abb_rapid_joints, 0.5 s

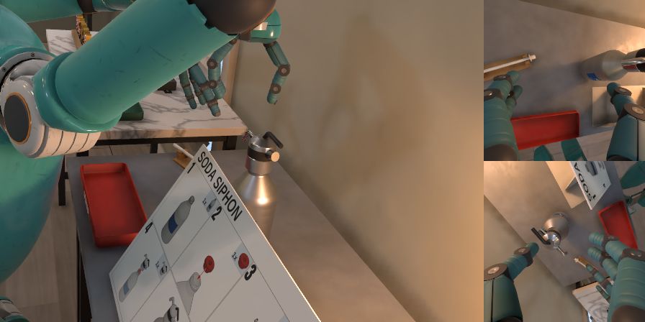R joints 14 132 32 113 -48 91 94, 362 -297 357, 3 -5 -100, -62 79 -5, 71, tips 0 -46 146, 12 42 147, -12 42 147. L joints 110 35 -61 109 -103 80 -15, 447 -114 248, 27 -40 -87, -43 -86 27, 123, tips 0 71 145, 12 -69 147, -12 -69 147. Torso joints 421. Base. Camera -243 -840 646, 67 58 -46, 70 -70 15
T_ROB_R: MoveAbsJ [14.3,132.0,32.3,113.2,-47.8,91.1,94.4], vmax, fine, tool0;
T_ROB_R: g_MoveTo 71.0;
T_ROB_R: Set_thumb [0.0,-45.7,145.8];
T_ROB_R: Set_index [11.5,42.4,146.8];
T_ROB_R: Set_middle [-11.5,42.4,146.8];
T_ROB_L: MoveAbsJ [109.8,35.4,-60.9,108.7,-102.5,79.6,-15.4], vmax, fine, tool0;
T_ROB_L: g_MoveTo 123.0;
T_ROB_L: Set_thumb [0.0,70.7,145.5];
T_ROB_L: Set_index [11.5,-69.4,146.8];
T_ROB_L: Set_middle [-11.5,-69.4,146.8];
Set_torso [421.3];
Set_base [0.0,0.0,0.0];

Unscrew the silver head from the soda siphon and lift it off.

T_ROB_R: MoveAbsJ [7.1,134.2,35.6,108.2,-48.3,89.9,70.1], vmax, fine, tool0;
T_ROB_R: g_MoveTo 67.2;
T_ROB_R: Set_thumb [0.0,-43.2,145.4];
T_ROB_L: MoveAbsJ [97.3,35.1,-64.3,114.2,-121.9,61.5,-25.0], vmax, fine, tool0;
T_ROB_L: g_MoveTo 124.1;
T_ROB_L: Set_thumb [0.0,71.4,145.2];
T_ROB_L: Set_index [11.5,-69.8,146.5];
T_ROB_L: Set_middle [-11.5,-69.8,146.5];
